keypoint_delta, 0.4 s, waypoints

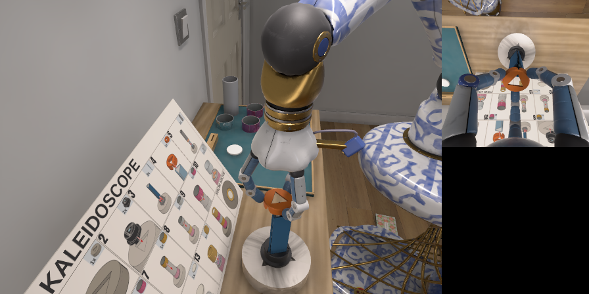R 76 351 316, 0 100 0, -67 0 -74, 43, tips 0 -28 146, 26 16 146, -26 15 146. Base. Camera 1364, -3 61 79, 100 5 0

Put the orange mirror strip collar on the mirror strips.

R504515496489501489510501509t500510497i488492496m512493495 B500500500
